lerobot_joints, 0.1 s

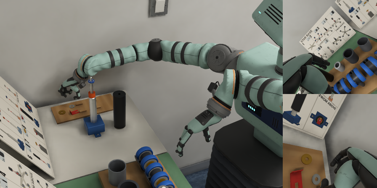R joints 38 76 -27 67 72 -69 69, 548 -632 54, 0 1 -100, 68 -73 -1, 20, tips 13 17 91, 14 62 92, 5 36 62. L joints 132 50 -92 128 110 -92 136, 405 20 255, 0 0 -100, -100 0 0, 81, tips 13 10 103, 18 -89 104, 3 -89 105. Torso joints 206. Base. Camera 877 517 873, -42 -71 -56, -87 50 3
{"right_j1.pos": 38.1, "right_j2.pos": 76.1, "right_j3.pos": -27.5, "right_j4.pos": 66.6, "right_j5.pos": 72.2, "right_j6.pos": -69.2, "right_j7.pos": 68.9, "right_grip.pos": 25, "right_thumb_x.pos": 13.2, "right_thumb_y.pos": 16.7, "right_thumb_z.pos": 91.1, "right_index_x.pos": 13.8, "right_index_y.pos": 61.9, "right_index_z.pos": 91.9, "right_middle_x.pos": 5.1, "right_middle_y.pos": 36.2, "right_middle_z.pos": 62.0, "left_j1.pos": 132.4, "left_j2.pos": 49.5, "left_j3.pos": -91.9, "left_j4.pos": 127.8, "left_j5.pos": 109.5, "left_j6.pos": -92.4, "left_j7.pos": 136.1, "left_grip.pos": 100, "left_thumb_x.pos": 12.7, "left_thumb_y.pos": 10.3, "left_thumb_z.pos": 103.3, "left_index_x.pos": 17.8, "left_index_y.pos": -89.0, "left_index_z.pos": 104.3, "left_middle_x.pos": 3.4, "left_middle_y.pos": -89.5, "left_middle_z.pos": 105.3, "t1.pos": 206.0, "forward.pos": 0.0, "left.pos": 0.0, "turn_left.pos": 0.0}

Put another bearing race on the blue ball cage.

{"right_j1.pos": 37.5, "right_j2.pos": 75.7, "right_j3.pos": -27.6, "right_j4.pos": 66.7, "right_j5.pos": 71.4, "right_j6.pos": -68.4, "right_j7.pos": 69.2, "right_grip.pos": 24, "right_thumb_x.pos": 13.3, "right_thumb_y.pos": 16.0, "right_thumb_z.pos": 91.1, "right_index_x.pos": 13.8, "right_index_y.pos": 61.9, "right_index_z.pos": 91.8, "right_middle_x.pos": 5.1, "right_middle_y.pos": 36.4, "right_middle_z.pos": 61.7, "left_j1.pos": 132.4, "left_j2.pos": 49.6, "left_j3.pos": -91.9, "left_j4.pos": 127.9, "left_j5.pos": 109.6, "left_j6.pos": -92.4, "left_j7.pos": 136.1, "left_grip.pos": 100, "left_thumb_x.pos": 12.7, "left_thumb_y.pos": 10.3, "left_thumb_z.pos": 103.3, "left_index_x.pos": 17.8, "left_index_y.pos": -89.0, "left_index_z.pos": 104.3, "left_middle_x.pos": 3.4, "left_middle_y.pos": -89.5, "left_middle_z.pos": 105.3, "t1.pos": 206.0, "forward.pos": 0.0, "left.pos": 0.0, "turn_left.pos": 0.0}
